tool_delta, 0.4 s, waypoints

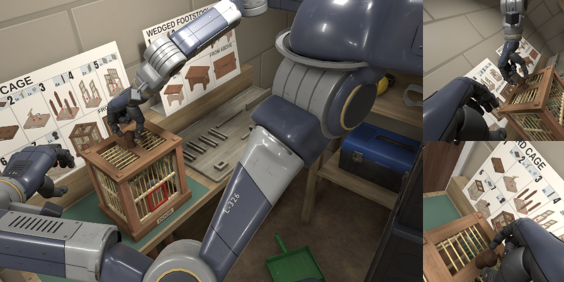R -233 486 678, -4 100 2, -96 -4 28, 18, tips 14 25 124, 18 71 125, 7 45 70, -10 42 62, -22 41 56. L -314 444 483, 5 82 57, -7 57 -82, 34, tips 15 -22 124, 21 -71 126, 4 -71 126, -13 -72 122, -28 -74 109. Base. Camera 751, -3 61 79, 100 5 0

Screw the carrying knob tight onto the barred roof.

R501500500500500500483t488513500i511487499m500500499r500500500l500500500 L499501500500500500501t500500500i500500500m500500500r500500500l500500500 B500500500
